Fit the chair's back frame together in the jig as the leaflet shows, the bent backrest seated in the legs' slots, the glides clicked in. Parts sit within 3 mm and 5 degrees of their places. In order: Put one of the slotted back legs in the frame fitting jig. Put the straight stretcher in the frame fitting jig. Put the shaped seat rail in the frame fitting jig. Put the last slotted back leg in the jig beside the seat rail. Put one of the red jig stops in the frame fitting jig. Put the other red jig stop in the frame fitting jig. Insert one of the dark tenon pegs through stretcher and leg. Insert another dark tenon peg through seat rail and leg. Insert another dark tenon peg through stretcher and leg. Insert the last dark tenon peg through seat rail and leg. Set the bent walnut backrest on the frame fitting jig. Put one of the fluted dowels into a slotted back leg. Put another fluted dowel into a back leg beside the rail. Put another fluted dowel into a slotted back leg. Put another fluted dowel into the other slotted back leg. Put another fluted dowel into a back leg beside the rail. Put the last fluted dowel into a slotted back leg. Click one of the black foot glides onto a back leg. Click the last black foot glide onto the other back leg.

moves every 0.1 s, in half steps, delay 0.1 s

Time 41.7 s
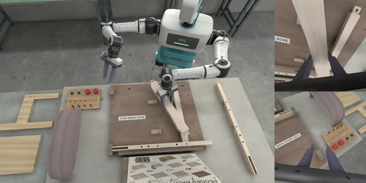C562 R454716392471587459419500559043e450688484 L554745357515594470591499542054e620672382

L420532497500538502500
L424548498500536500500
L432562499498532500500
L454558498498522502500
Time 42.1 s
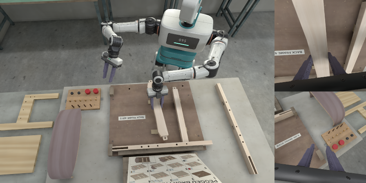C562 R454716392471587459419500559043e450688484 L536754356506594467599499514054e608678386

L476544499500512502500
L492524499
hold
hold
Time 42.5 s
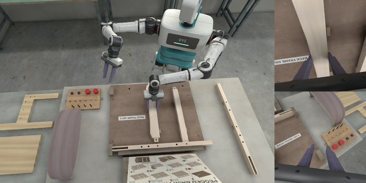C562 R454716392471587459419500559043e450688484 L531762356502594466600500506054e603685388

hold
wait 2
L504514501
L506530499498500500500
L507530493
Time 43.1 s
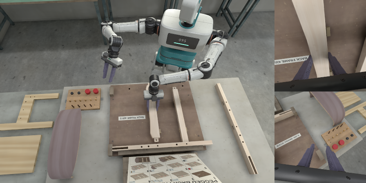C562 R454716392471587459419500559043e450688484 L532764356502594466600500506054e603685388

L506518487
L506506485
L504500484
L503500476
